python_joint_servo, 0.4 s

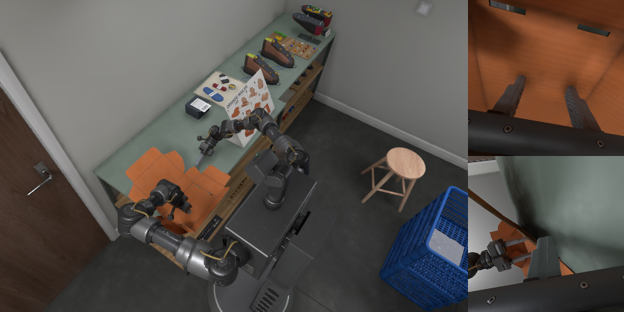R joints 74 38 -120 62 0 54 -33, 592 -217 31, 0 89 -46, 2 -46 -89, 0. L joints 87 12 -115 99 -51 -7 86, 468 36 17, 1 -24 -97, 100 3 0, 58. Torso joints 744. Base. Camera -88 520 1443, 31 -52 -80, -81 -58 6
right.servo_j([1.287, 0.667, -2.094, 1.087, 0.008, 0.950, -0.583])
right.gripper.move(0.000)
left.servo_j([1.512, 0.216, -2.008, 1.734, -0.891, -0.114, 1.505])
left.gripper.move(0.058)
torso.move(0.744)
base.move(0.000, 0.000, 0.000)

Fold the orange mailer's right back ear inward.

right.servo_j([1.263, 0.617, -2.072, 0.983, 0.008, 0.996, -0.568])
right.gripper.move(0.001)
left.servo_j([1.490, 0.212, -2.018, 1.707, -0.874, -0.120, 1.482])
torso.move(0.743)
